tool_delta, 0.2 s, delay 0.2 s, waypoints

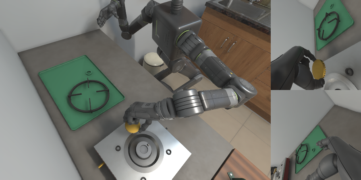R -128 434 879, 26 16 -95, -93 29 -21, 96, tips 15 -12 123, 21 106 124, 4 106 125, -13 107 122, -28 104 102. L 41 491 216, -28 91 -30, 85 9 -51, 33, tips 15 -15 124, 15 -82 125, 6 -45 63, -10 -42 56, -22 -42 51. Camera 1456, 8 79 61, 100 -10 0

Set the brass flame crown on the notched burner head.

R500500499500500500500 L472575521485499487485t501483497i501518497m500500500r501500501l501501501
